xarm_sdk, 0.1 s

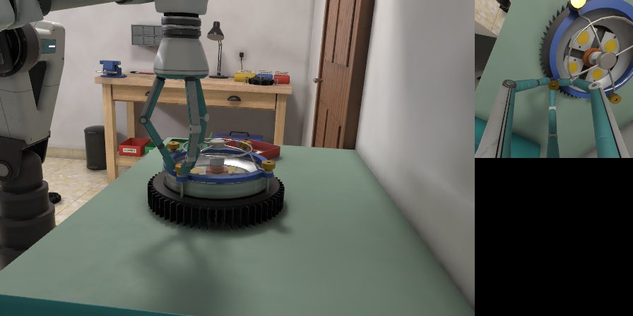R 488 -304 99, 1 0 -100, 100 5 1, 19, tips 0 -16 199, 10 11 198, -16 5 199. Base. Camera 612 -910 294, -5 96 -28, 100 7 4
arm.set_servo_cartesian([488.0, -303.9, 99.2, 179.5, 0.1, 92.9])
arm.set_gripper_position(91)
arm.move_thumb(0.0, -15.5, 198.6)
arm.move_index(10.1, 10.8, 198.4)
arm.move_middle(-16.2, 5.3, 199.3)
base.move(0.0, 0.0, 0.0)

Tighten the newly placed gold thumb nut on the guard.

arm.set_servo_cartesian([488.8, -306.9, 98.9, 179.6, 0.1, 72.1])
arm.set_gripper_position(16)
arm.move_thumb(0.0, -1.5, 193.6)
arm.move_index(-6.2, 0.4, 191.4)
arm.move_middle(8.5, -4.3, 189.4)
base.move(0.1, -0.1, 0.0)
